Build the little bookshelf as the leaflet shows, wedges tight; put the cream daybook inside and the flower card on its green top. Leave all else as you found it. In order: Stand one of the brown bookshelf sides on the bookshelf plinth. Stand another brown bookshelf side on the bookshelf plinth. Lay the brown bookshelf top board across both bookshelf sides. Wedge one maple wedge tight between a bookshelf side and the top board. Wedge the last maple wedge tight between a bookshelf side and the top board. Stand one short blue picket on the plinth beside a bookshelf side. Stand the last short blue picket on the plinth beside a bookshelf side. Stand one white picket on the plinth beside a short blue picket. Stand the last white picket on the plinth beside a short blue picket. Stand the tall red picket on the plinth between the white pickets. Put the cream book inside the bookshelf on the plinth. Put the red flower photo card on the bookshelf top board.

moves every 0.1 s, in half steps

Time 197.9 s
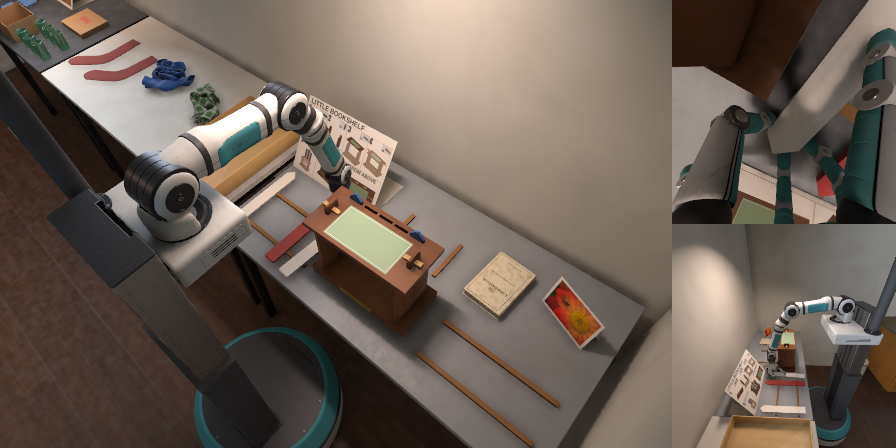C552 R479833509504600496460505591043t500470648i613463629m518526648r484522647l387463629e451676480

Rt500506496i497501503m496494496r503496497l503501503
Rt500511495i494502505m494490495r505493496l506502505
Rt500512494m493490495r505493496l506502505
Rt500512495i494502505l506502505
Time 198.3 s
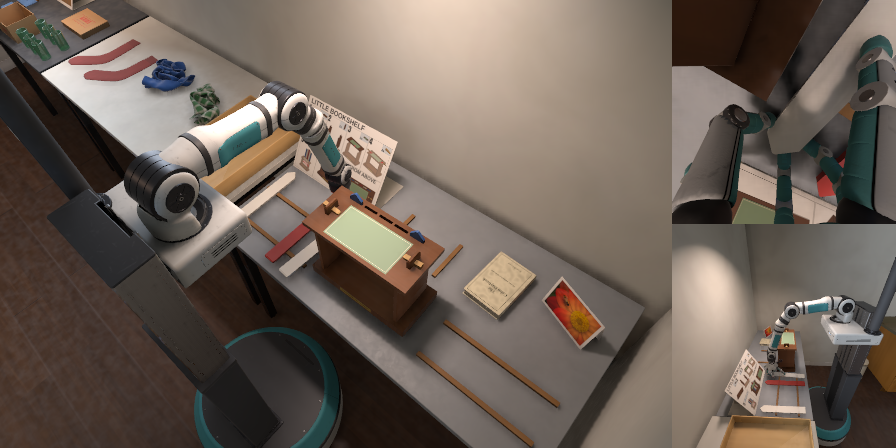C552 R480833509504600496460505591040t500471646i608465633m518525647r486520646l392465633e451676480

R498496498i494502505m493489495l506502505
R496490500500498500500i494502505l506502505
R492480502500496500500i494502505l506502504
R486468506500494500500i494502505m494489495l506502504
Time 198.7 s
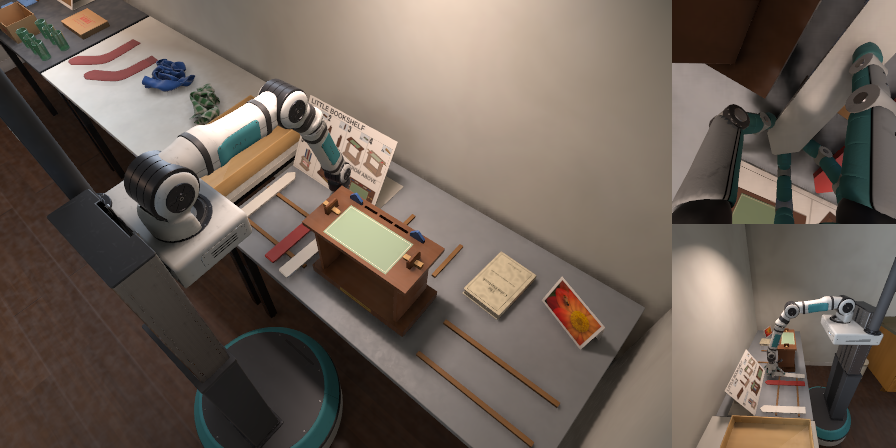C552 R479831509503600496458505591040t500471646i604466637m518525647r486520645l399467638e451674481

R478454512502490500500i494502504l507502504
R466438515502486500500i497501502l507502504
R454426515500482502500
R444418515500478502500t500512495r502495498l505502503
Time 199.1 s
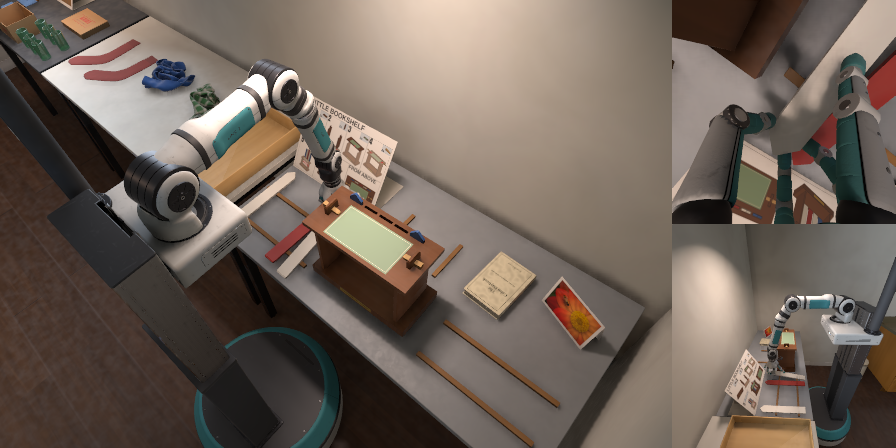C552 R471818513504600497449504586039t500471646i596469642m518525647r487519645l406469643e447661484

R440414509502478504500
R438414501502478504500
R442414487500482504500m495487495r502498499l502500501
R449414471498488506500
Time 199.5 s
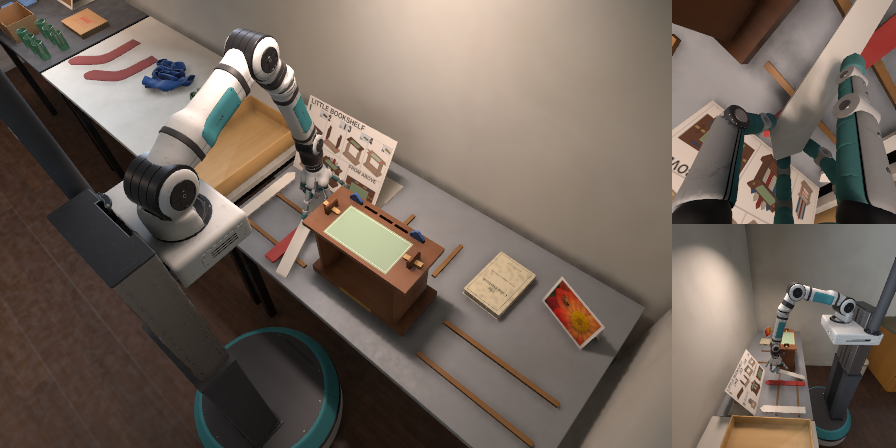C552 R458799514502600499436503577037t500472646i596469642m517526647r487517644l409471645e439641485

R457416457496492508500m496486495r503497499l501500500
R461418443494496508500
R461422433492500508500
R461428427492502506500
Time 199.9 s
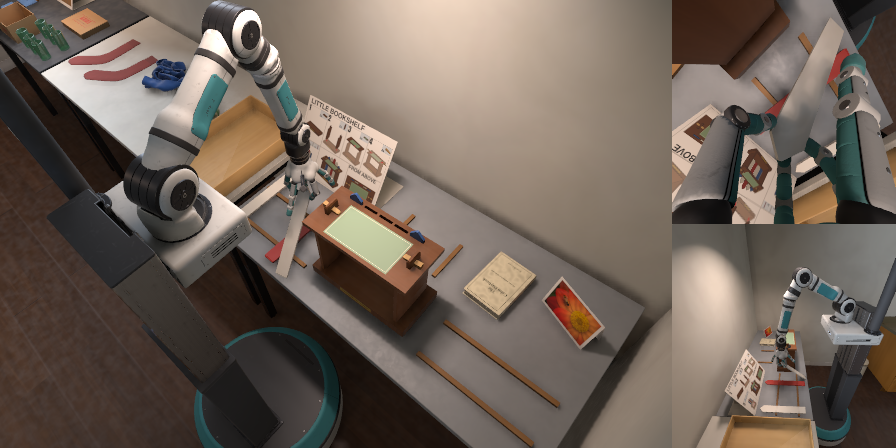C552 R448782502498600495433502574035t500472646i596469643m518526647r490514643l411471645e433622478

R460436421492500506500
R456444417492500506500
R456454419492500504500
R458462423492500504500
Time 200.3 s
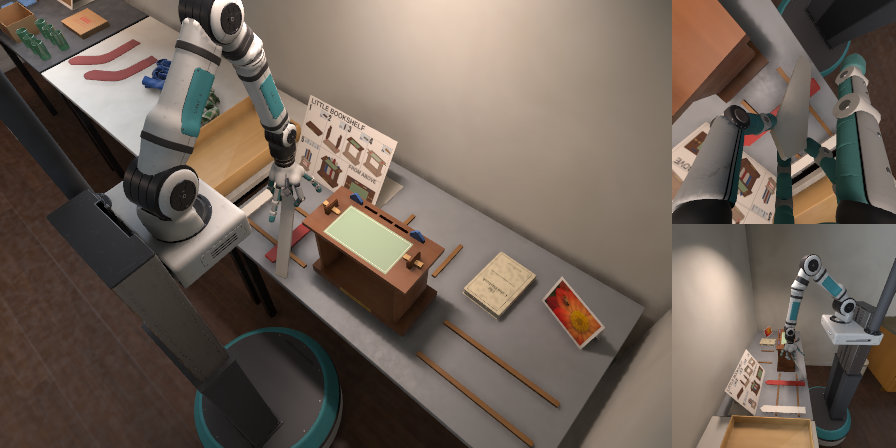C552 R439769485495599490433504574034t500472646i596469643m518526647r490514643l410471645e428608469

R463472431492500504500
R471480443494500504500
R479488460496500504500
R487492474
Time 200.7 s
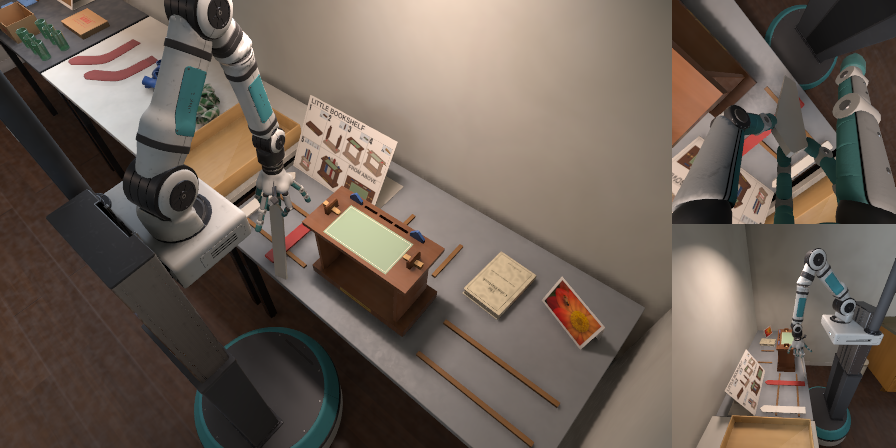C552 R432765473492599486433505574034t500472646i596469642m518526647r490514643l410471645e426603464

R492496484498500502500
Rt500509496m494485494l501500500
R500498498498500500500
hold
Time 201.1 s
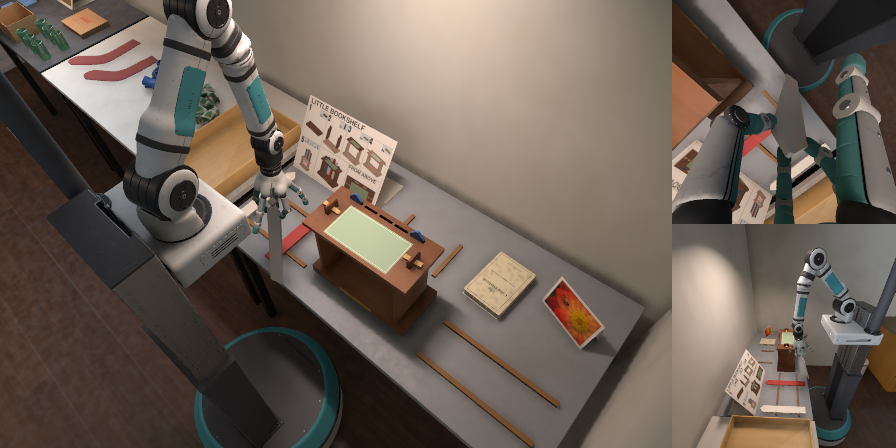C552 R431764472492598485433506574034t500472646i596469642m518526647r490514643l411471645e426603464

hold
hold
hold
R500496496
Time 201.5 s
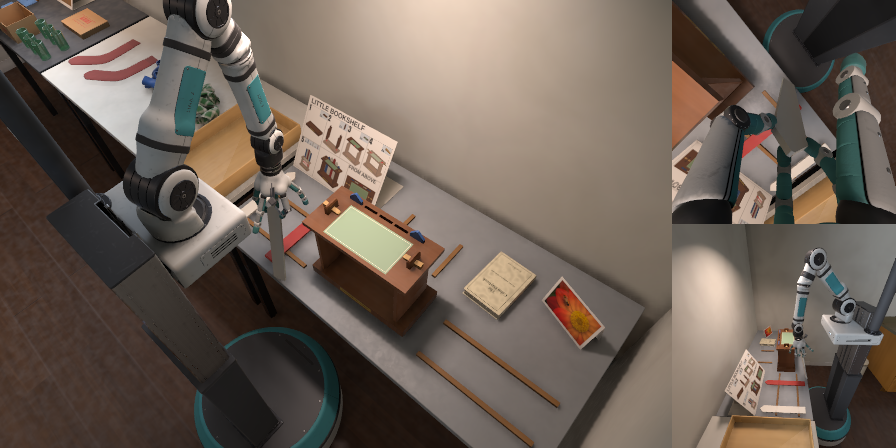C552 R431764472492598484433506574034t500472646i596469642m518526647r490514643l412471645e426603464

R500492496
R502486498500502500500
R504474500500504500500
R506464502500508500500
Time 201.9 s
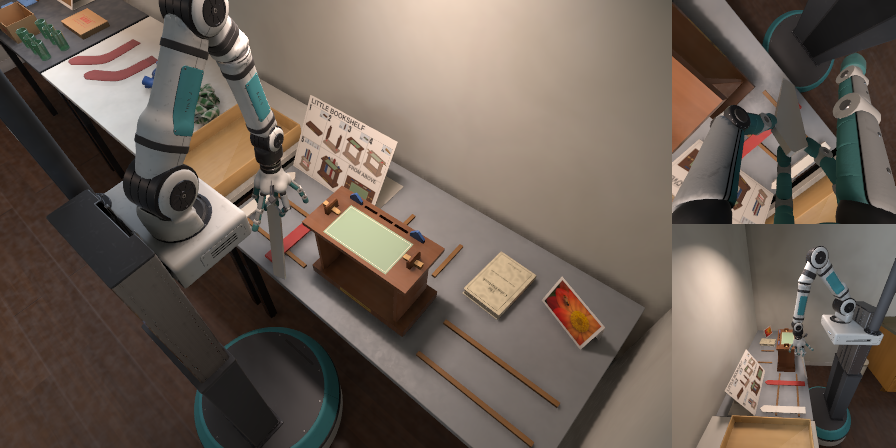C552 R431761472492598485434506575034t500472646i596469642m518526647r490514643l412471645e424600462

R512450504500516498500
R518438508500522496500
R526426513498530496500
R530420517498536496500
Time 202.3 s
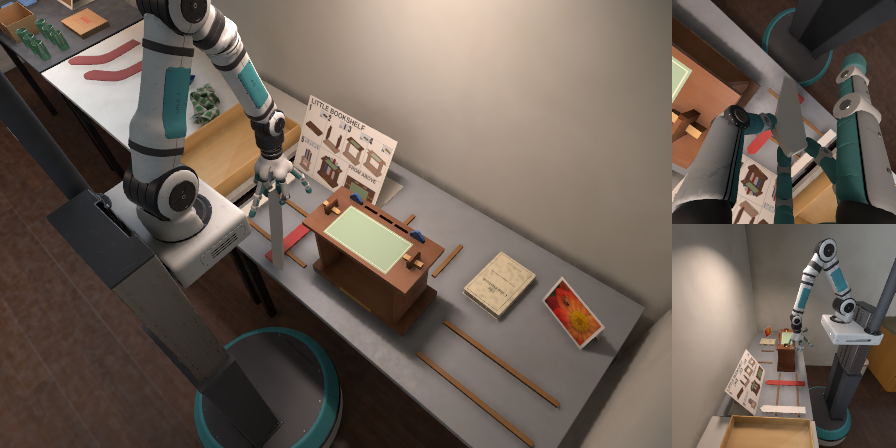C552 R435748474492599486448508585034t500472646i597469642m518526647r490514643l412471645e419592451

R534416519498542496500
R538412517498546494500
R538412517496548494500
R538414515496548494500
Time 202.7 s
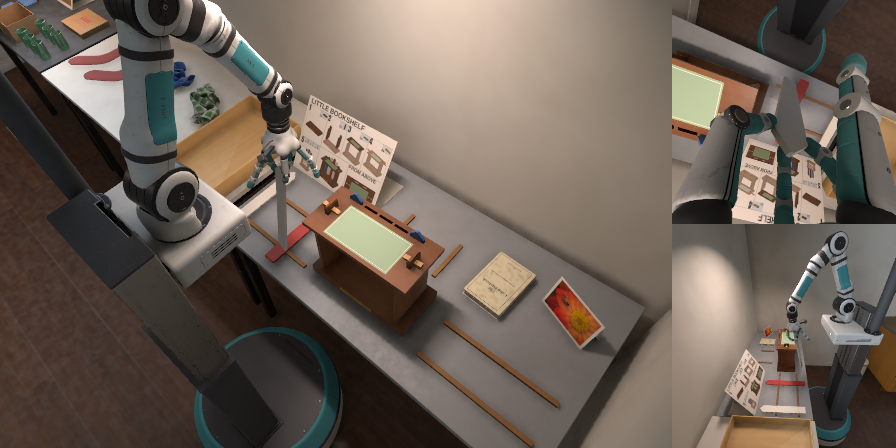C552 R443729479491599487480511597034t500472646i597469642m518526647r490514643l412471645e413585438

R538416513498548494500
R538418509498550494500
R536420505498550494500
R536424501496548494500
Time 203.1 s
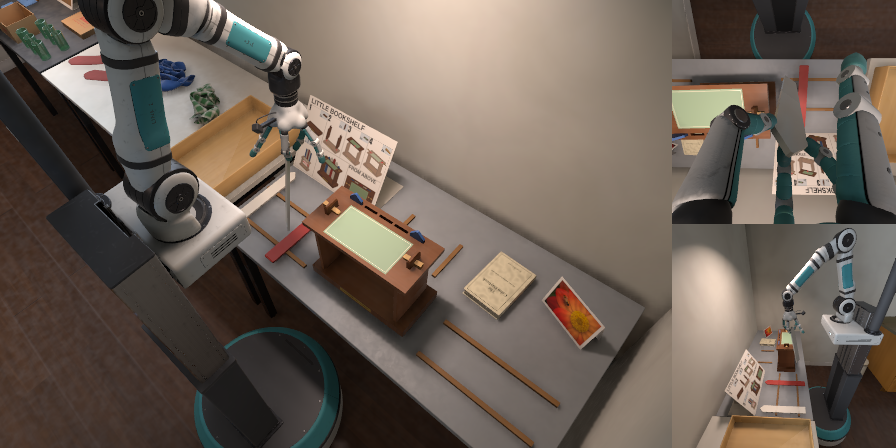C552 R451711482492599489518512598034t500472646i597469642m518526647r490514643l412471645e407582429

R536426497496548496500
R538430493498550496500
R538434489498550494500
R538436487498548494500
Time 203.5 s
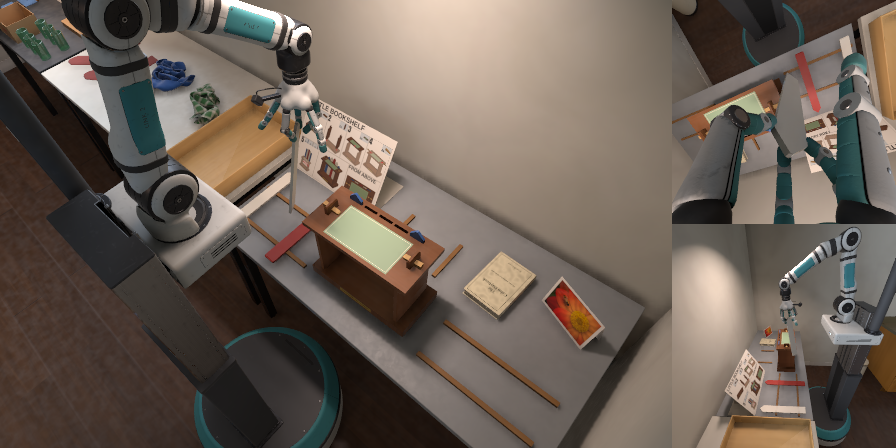C552 R459696481492599490554513583034t500472646i597469642m518526647r490514643l412471645e404580424

R538440485498548496500
R540446481496550496500
R542452477496550494500
R545458475498548494500
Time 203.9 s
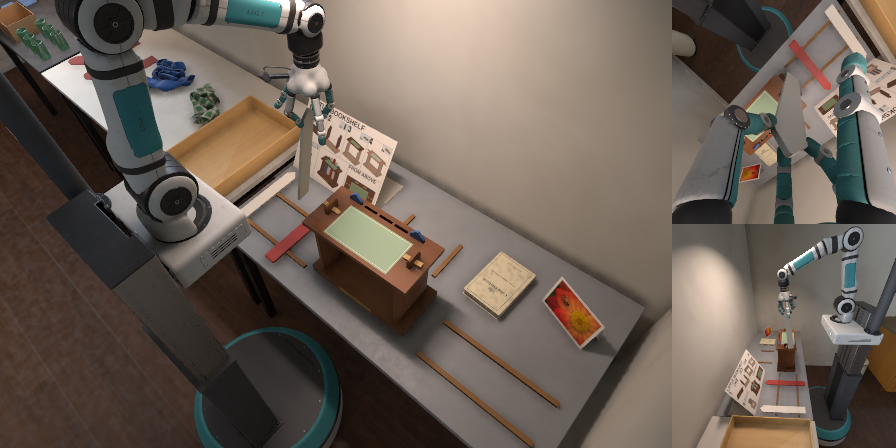C552 R468684477492599492581511557034t500472646i597469642m518526647r490514643l412471645e403580421

R547464473498548496500
R547470471498548496500
R547478471496548496500
R549482469496550496500
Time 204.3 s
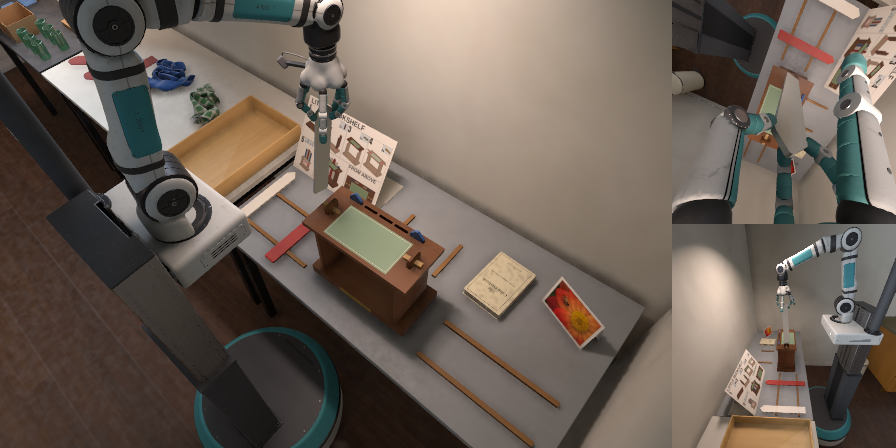C552 R478677471492599493597509523034t500472646i597469642m518526647r490514643l412471645e405580421

R551490469498550494500
R549496467498548494500
R551500465498548496500
R551506465498550496500t500509497m494485493
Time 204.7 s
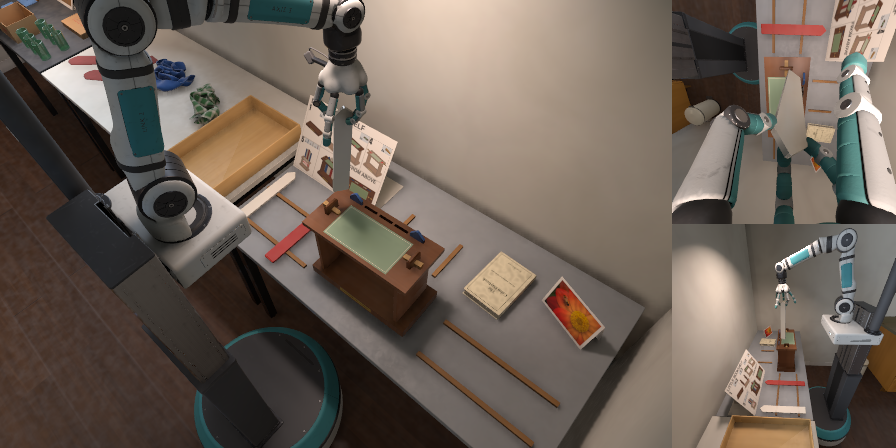C552 R490676465493600494599506485035t500472646i597469642m518526647r490514643l412471645e410581422

R551510465498550494500
R551514465498548494500
R551516463498548496500
R551518463498548496500
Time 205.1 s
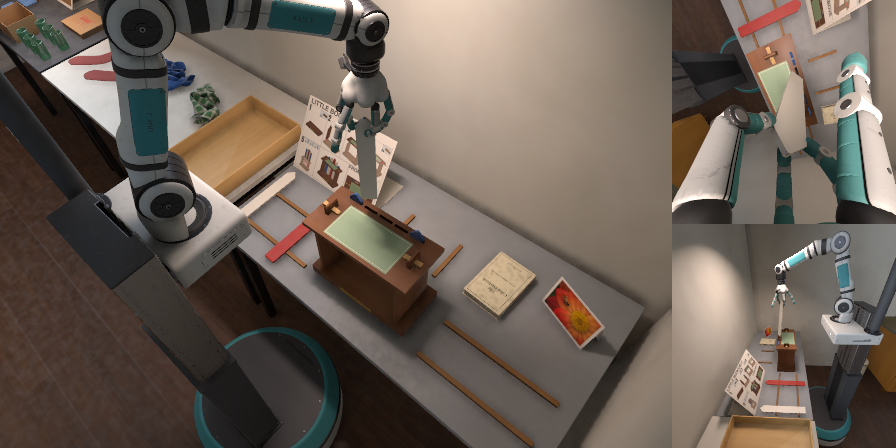C552 R501680457494600495586503449035t500471647i597469642m518525646r490514643l412471645e417583423

R551520465498548496500
R547522465498546496500
R541522467498540496500
R535522473498534496500
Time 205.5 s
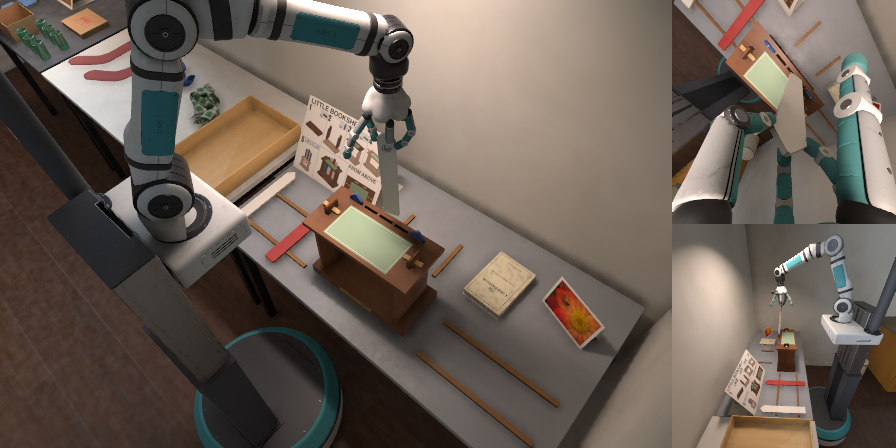C552 R512685450494600496564500423035t500471647i597469642m518525646r490514643l412471645e425585423

R526520479498526496500
R520518484500520496500
R512514488500512498500
R504508492500506498500
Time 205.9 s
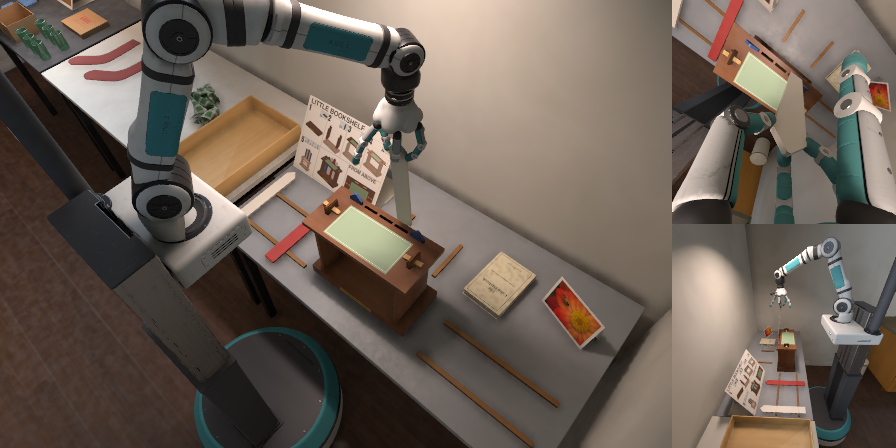C552 R517689447495600496550499414035t500471647i597469642m518525646r490514643l412471645e429587423

R500504496500504498500
R498502498
hold
hold
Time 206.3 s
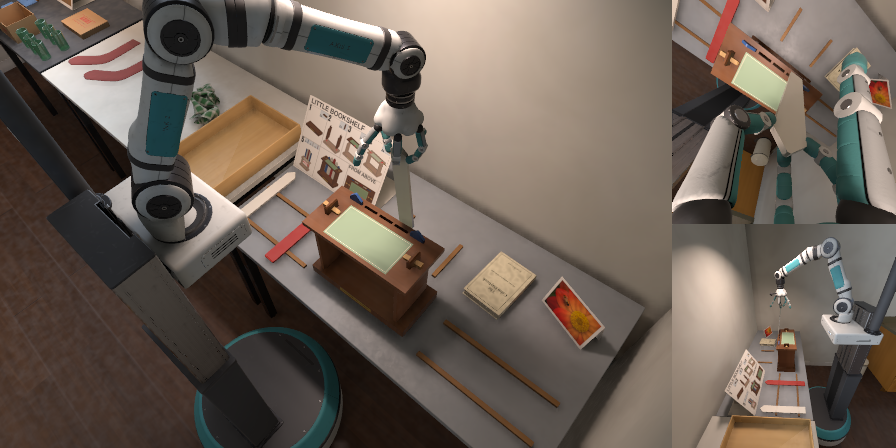C552 R518690446496600496549498413035t500471647i597469642m518525646r490514643l412471645e430587423

hold
Rt500511495
hold
R496498500
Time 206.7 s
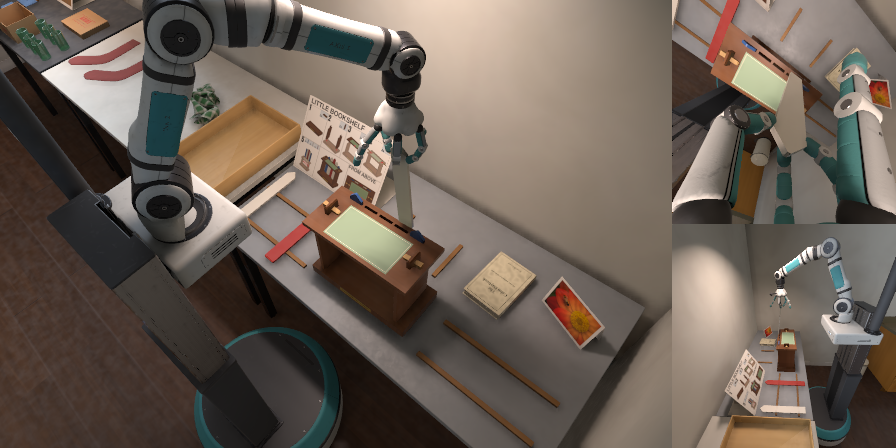C552 R518690446496600496549498413034t500471647i597469642m518525646r490514643l412471645e430587423

hold
hold
R498498498
hold
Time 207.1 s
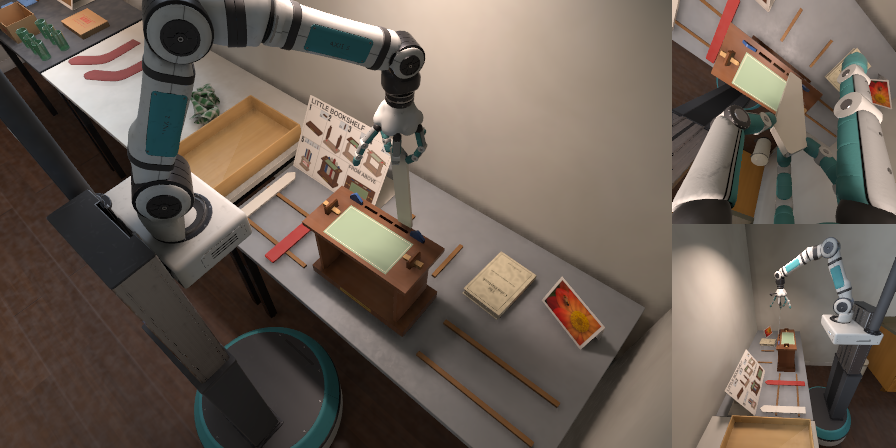C552 R517690447496600496549498413034t500471647i597469642m518525646r490514643l412471645e430587423

hold
R496500494500500502500
R494502490502500502500
R494504488
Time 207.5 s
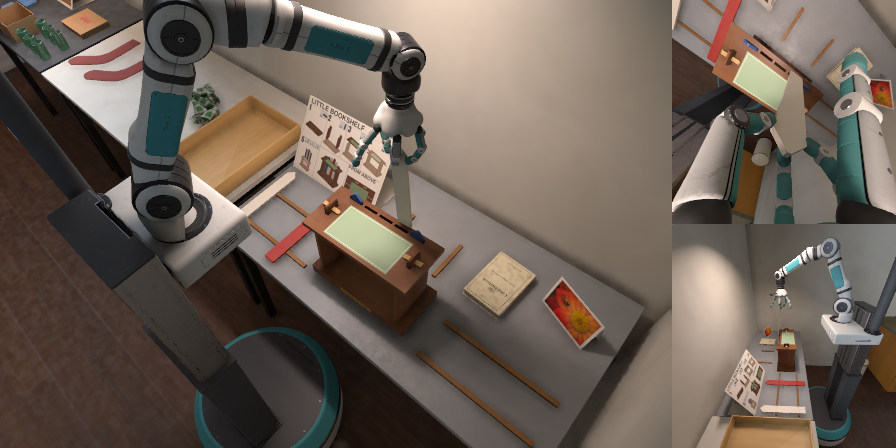C552 R517691446495600496549499413034t500471647i597469642m518525646r490514643l412471645e430587423

R496502488502502502500
R496502488502502502500
R494504490502502502500
R494506492
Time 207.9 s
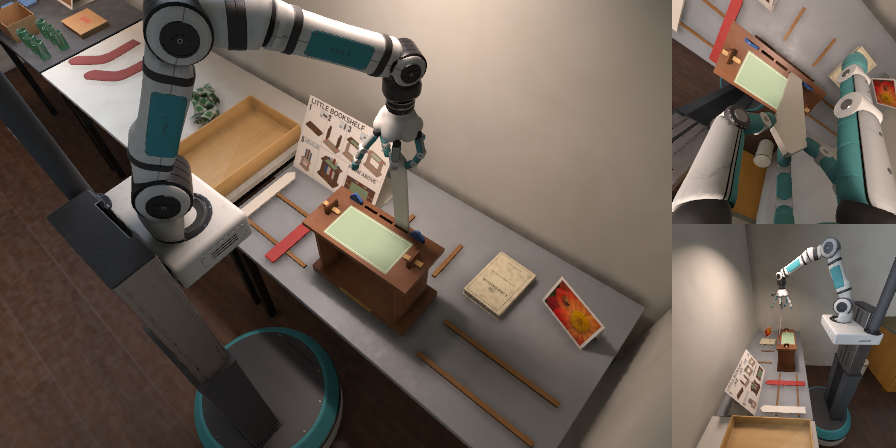C552 R516692444494600498548501412034t500471647i597469642m518525646r490514643l412471645e430587422

R496508494
R498508498
R498508498
R498510498
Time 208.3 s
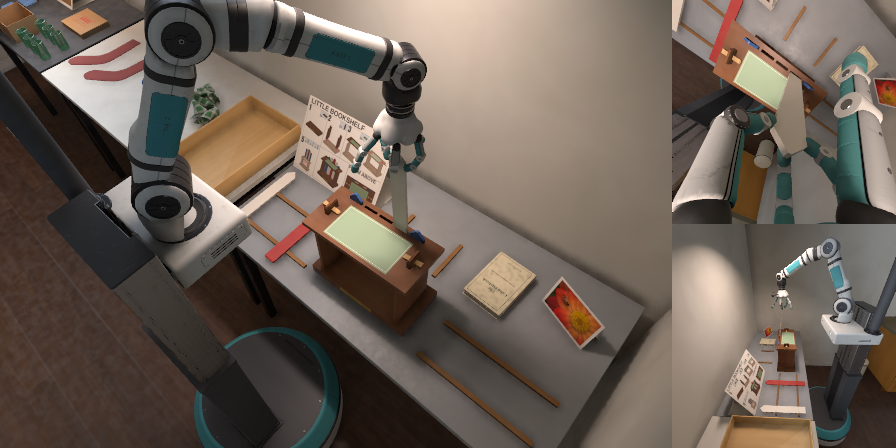C552 R516693443494600498548501412034t500472646i597469642m518525646r490514643l412471645e431588422

R496512498m496486495
hold
R498504498
hold
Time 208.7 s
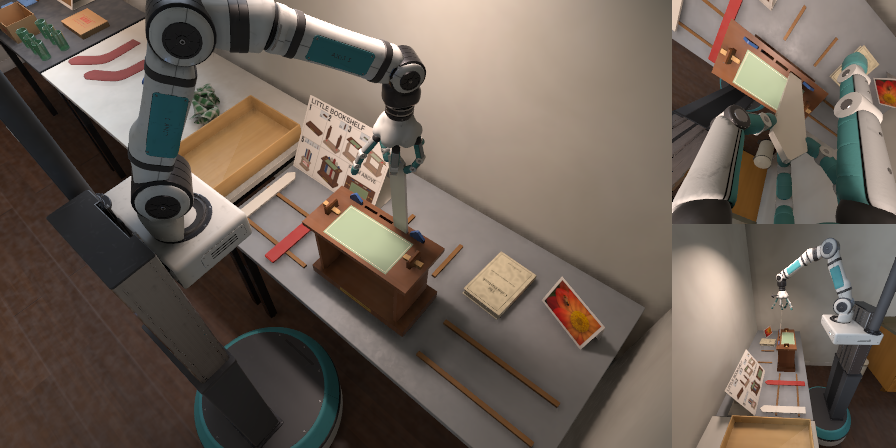C552 R516695443494600498548501412034t500472646i597469642m518525646r490514643l412471645e431588422

R498502498
hold
hold
R498500500
R498496500
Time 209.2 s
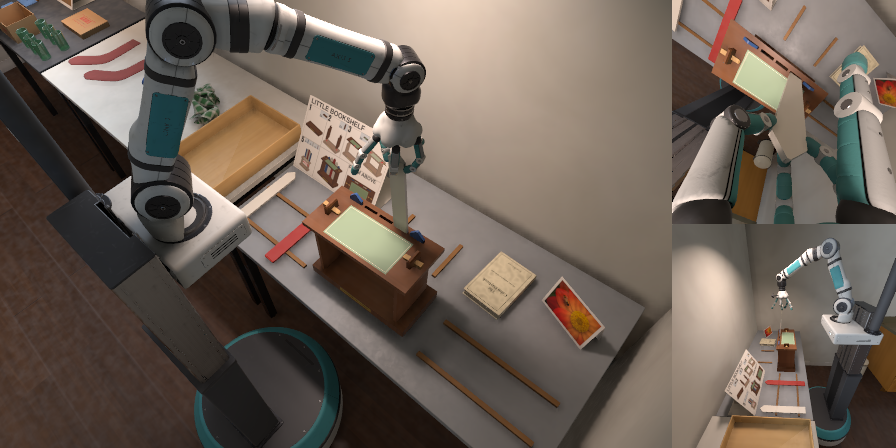C552 R516695443494600498548501412034t500472646i597469642m518525646r490514643l412471645e431588422

R498490498m494487495
R498486498
R498486498
R498490498
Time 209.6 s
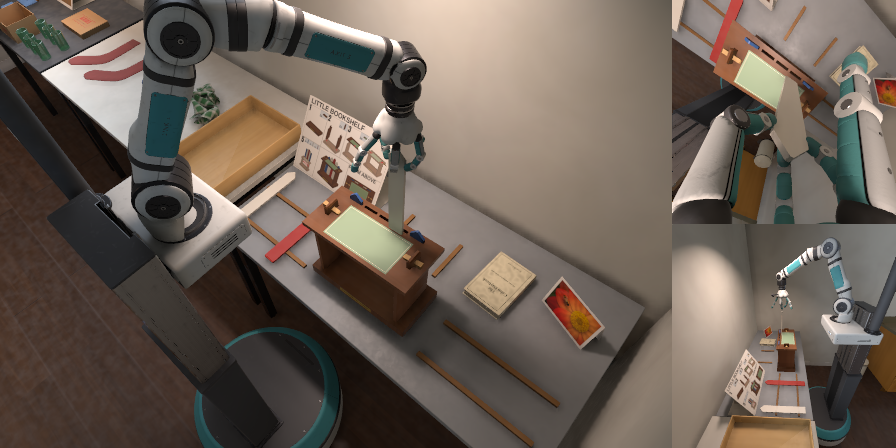C552 R516693443493600498548501412035t500472646i597469642m519525647r490514643l412471645e430588422

R498494498
hold
hold
R498498500
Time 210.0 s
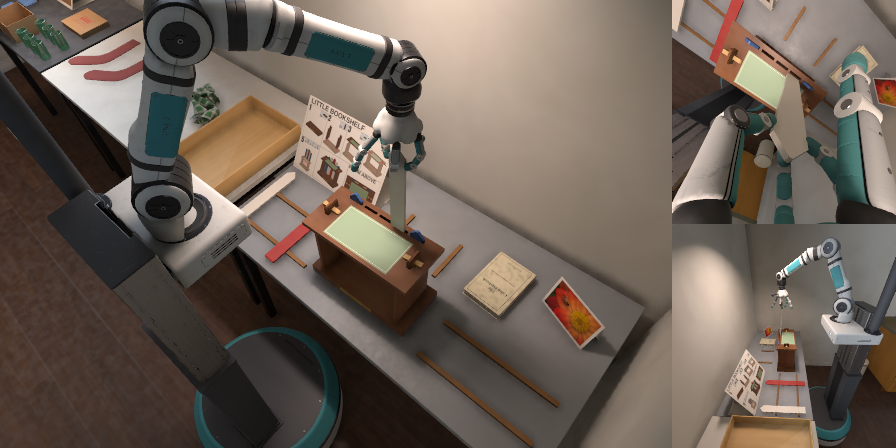C552 R516692443493600498548501412035t500472646i597469642m519525647r490514643l412471645e430588422

R500500502
R502500502
R502500502500500498500
R502500504
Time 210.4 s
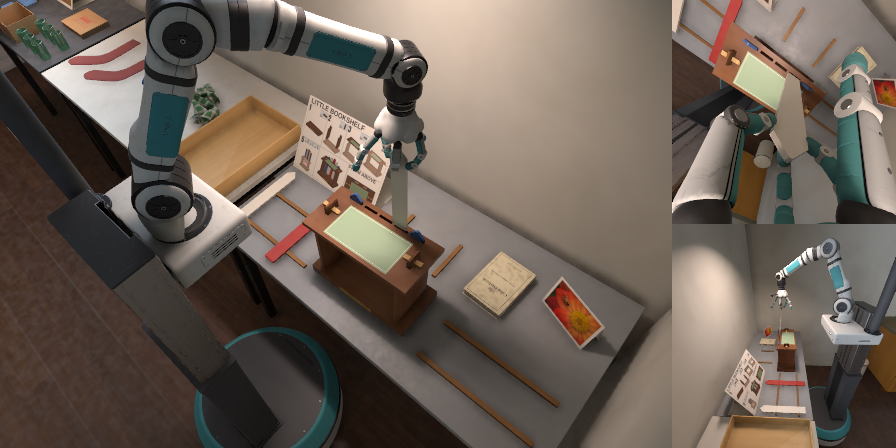C552 R517693444494600498548501412035t500472646i597469642m519525647r490514643l412471645e431588423

R500500504498500498500m492487494
R500504502
R500508500
R498508498
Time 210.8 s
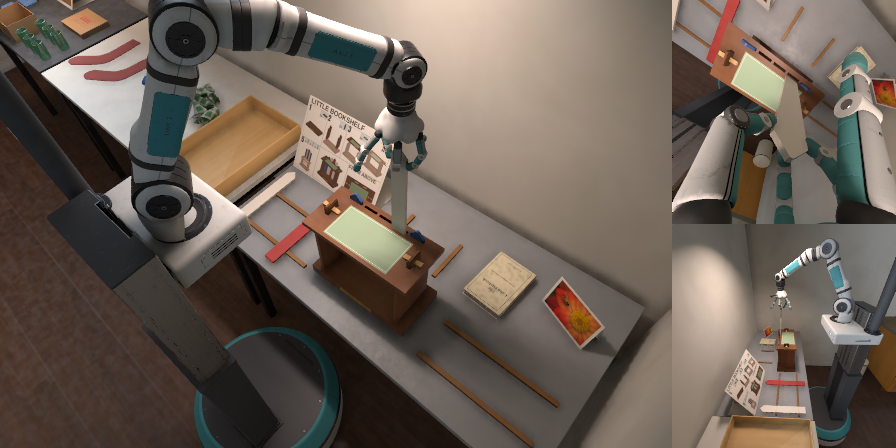C552 R517694445495600497548500412034t500472646i597469642m517526646r490514643l412471645e432588423

R498508496
R496510496m495485494
R496512498
R498508498
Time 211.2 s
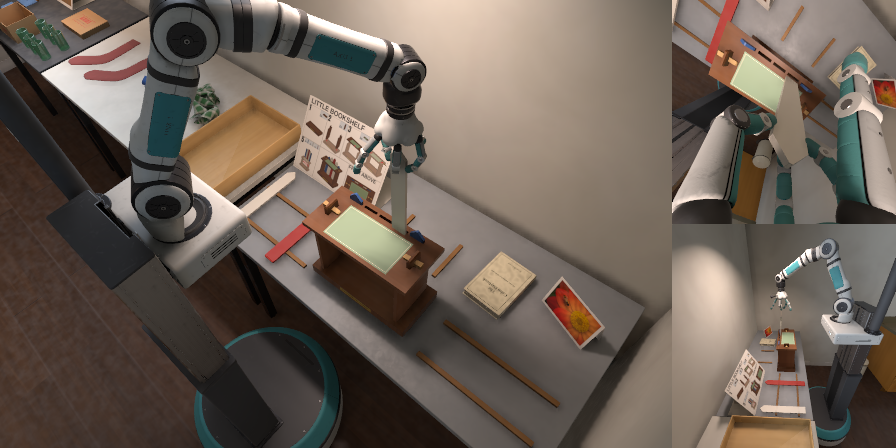C552 R517696445495600497548500412034t500472646i597469642m517526646r490514643l412471645e432589423

R498504498
hold
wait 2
R498500498
R498496498
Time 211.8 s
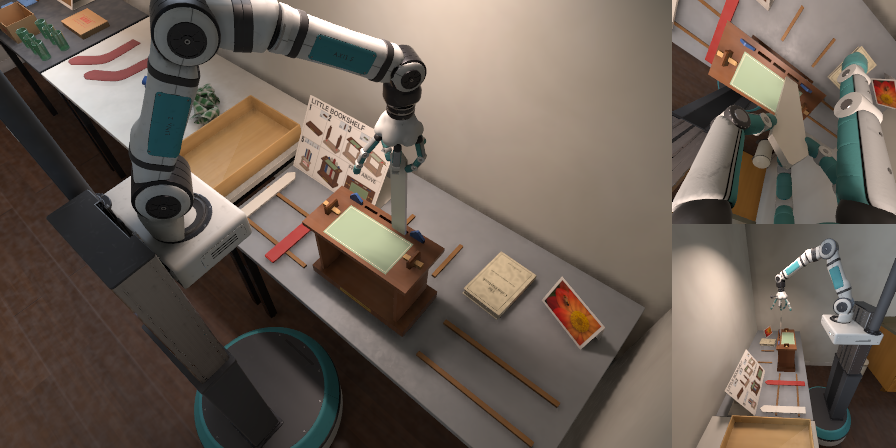C552 R517696445495600497548500412033t500473646i597469642m518524646r490514643l412471645e432589423

R498490498
R498486496
R498486496
R498488498
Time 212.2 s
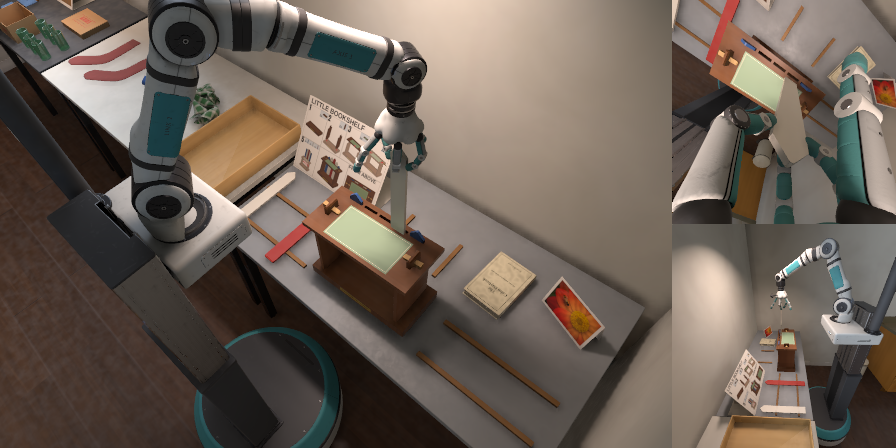C552 R517694445495600497548500412034t500472646i597469642m518525646r490514643l412471645e431588423

hold
hold
hold
hold
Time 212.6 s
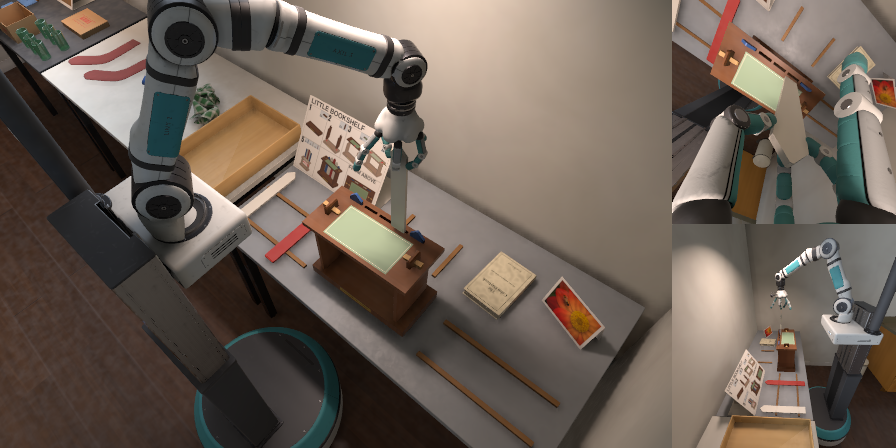C552 R517693445495600497548500412034t500472646i597469642m518525646r490514643l412471645e431588423

R500498500
R502500502
R504502504
R504500504
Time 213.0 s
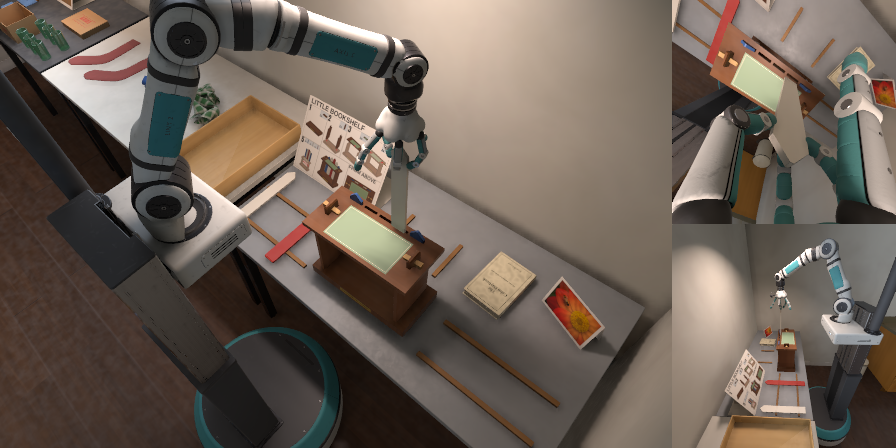C552 R518694446495600497548500412034t500472646i597469642m518525646r490514643l412471645e432589424

R504500504
R502502504
R500506502
R500508500
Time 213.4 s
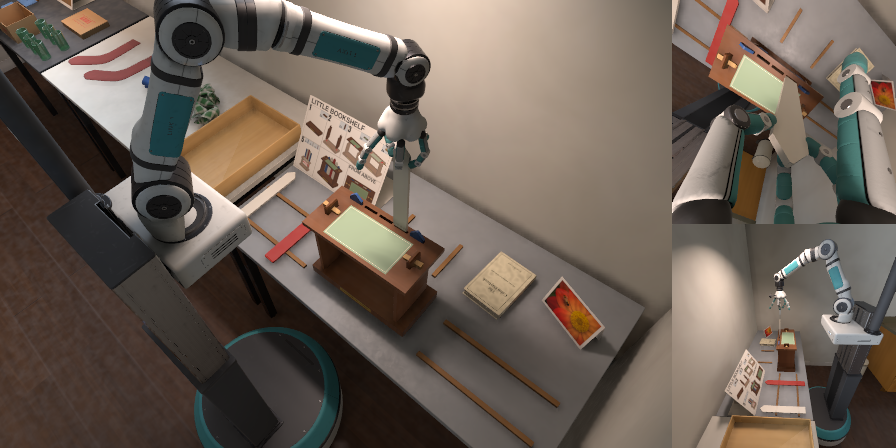C552 R519695447495600497547500412034t500472646i597469642m518525646r490514643l412471645e433589424

R498508498
R498508498
R498508498
R498508498
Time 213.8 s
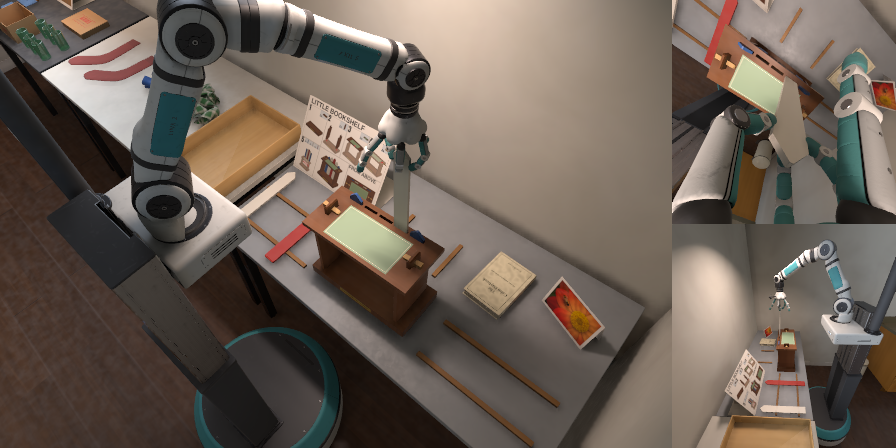C552 R519697447495600497548500412034t500472646i597469642m518525646r490514643l412471645e434590424

hold
R498500498
hold
hold
R500502502502500498500
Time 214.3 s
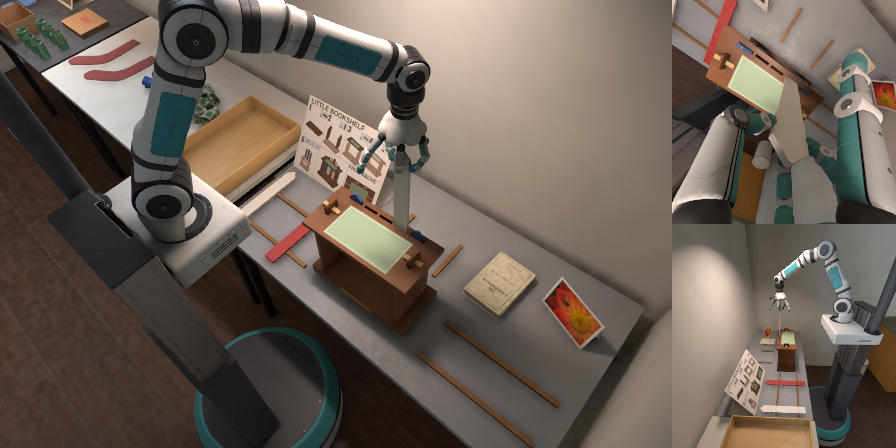C552 R519698447495600497548500412034t500472646i597469642m518525646r490514643l412471645e435590425

R502506506504500494500
R504512506506500494500
R504518506506500494500
R502530502
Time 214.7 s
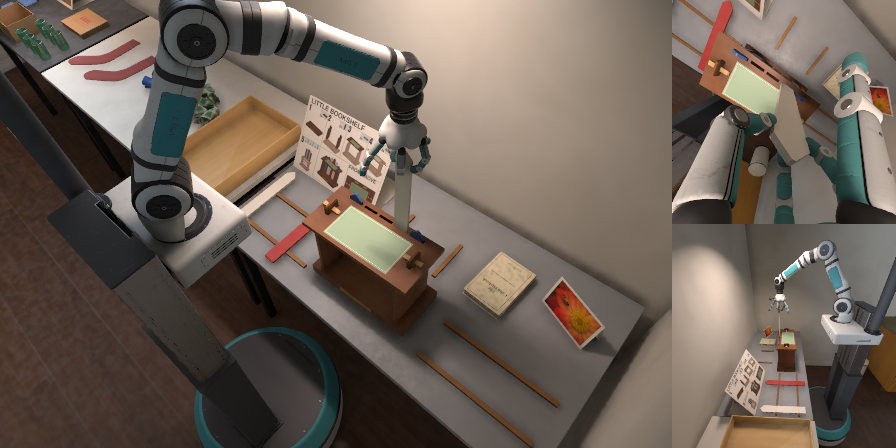C552 R521702449499600501548501412034t500472646i597469642m518525646r490514643l412471645e435590425

R498542500
R498556498m493487494
R498566498
R498578498
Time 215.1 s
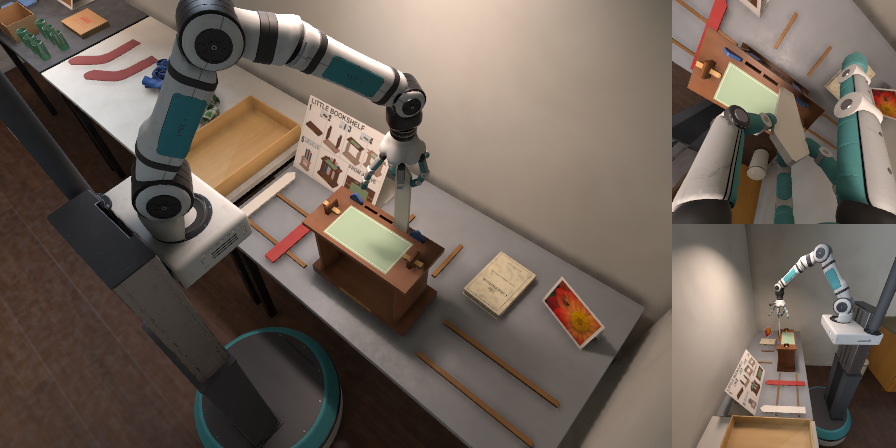C552 R521716449499600501548501412034t500472646i597469642m517526646r490514643l412471645e440593426

R498586498
R498588498
R498584496
R496572496
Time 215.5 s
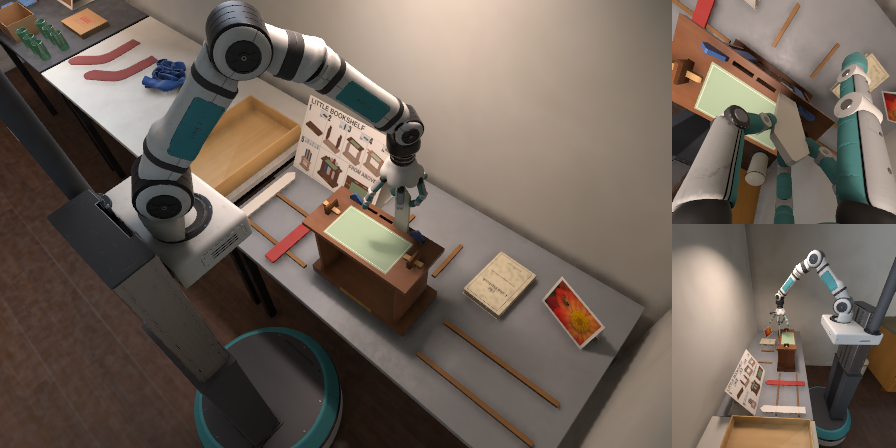C552 R521735449498600500548501412034t500472646i597469642m517526646r490514643l412471645e450601429

R496558498
R498538498
R498520500
R498506500
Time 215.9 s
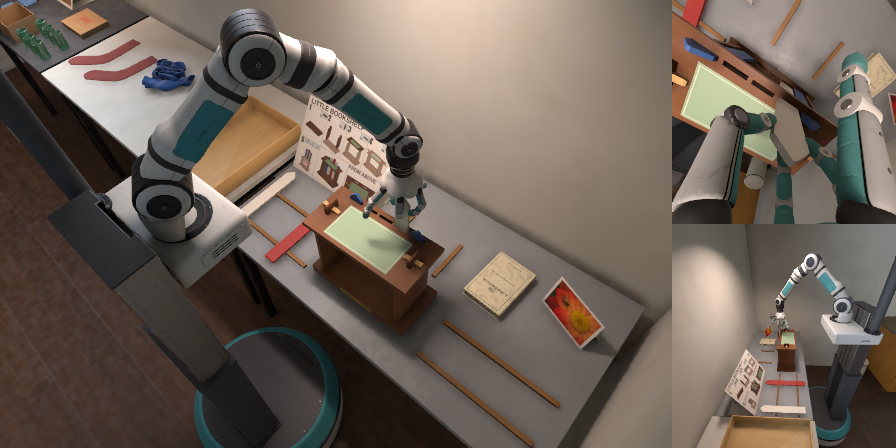C552 R521743449499600501548501412034t500472646i597469642m517526646r490514643l412471645e454605430

hold
hold
R498504498
R498510500500500498500
R498522500
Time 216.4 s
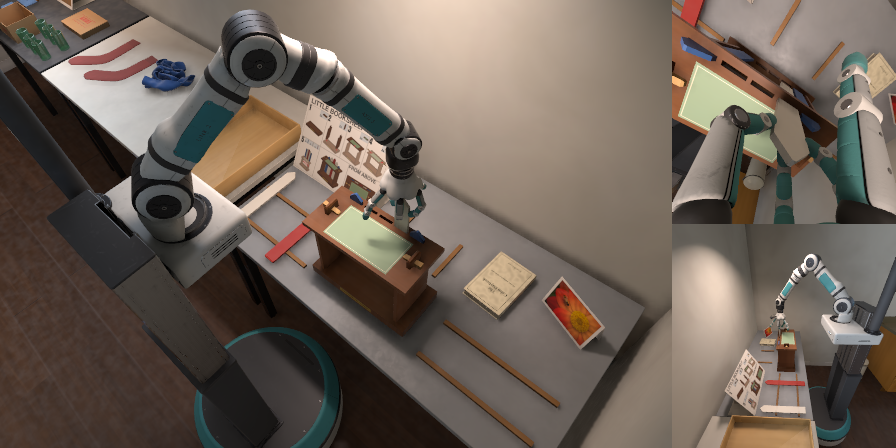C552 R521744449499600501548501412034t500472646i597469642m517526646r490514643l412471645e455606430

R498532500m495485494
R498538498
R498538498
R498528498
